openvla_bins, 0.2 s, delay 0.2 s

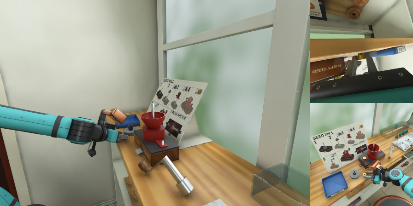R -151 158 757, 50 27 83, -84 -9 53, 26. Camera 334, -3 -98 -22

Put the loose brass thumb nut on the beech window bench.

127 128 128 128 128 128 98
